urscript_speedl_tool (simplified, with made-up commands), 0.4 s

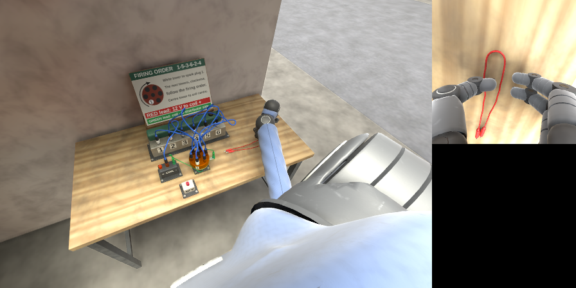R 271 870 738, 0 100 -1, 51 -1 -86, 27, tips 0 -25 159, 15 24 160, -15 24 160. Base. Head -38 50. Camera 899, 0 77 64, 100 0 0

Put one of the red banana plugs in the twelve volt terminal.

speedl(in_tool([0.001, -0.005, 0.057, 0.00, 0.00, 0.00]), a=5)
rq_move(210)
set_thumb([0.000, 0.000, 0.000])
set_index([0.000, 0.000, 0.000])
set_middle([0.000, 0.000, 0.000])
set_base([0.000, 0.000, 0.000])
set_head([0.00, 0.00])
